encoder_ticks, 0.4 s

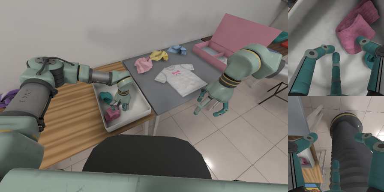R joints 90 62 -87 124 -113 107 26, 377 -259 1000, -10 14 -98, -99 -6 10, 89, tips 0 -53 147, 46 26 146, -46 26 147. L joints 85 26 -112 98 -126 92 155, 466 160 829, -6 18 -98, -31 93 19, 37, tips 0 56 147, 10 -6 146, -10 -6 147. Torso joints 396. Base. Head 3 52. Camera 102 2 1424, 62 3 -79, 5 -100 0
3070,2749,1060,3456,758,3262,2339,89,0,-53,147,46,26,146,-46,26,147,3014,2348,769,3160,619,3094,3810,37,0,56,147,10,-6,146,-10,-6,147,396,0,0,2048,2080,2635

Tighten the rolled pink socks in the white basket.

3070,2748,1060,3456,758,3262,2339,90,0,-53,147,46,27,146,-46,27,147,2987,2349,769,3151,603,3070,3818,37,0,55,147,10,-6,146,-10,-6,147,396,0,0,2048,2080,2635
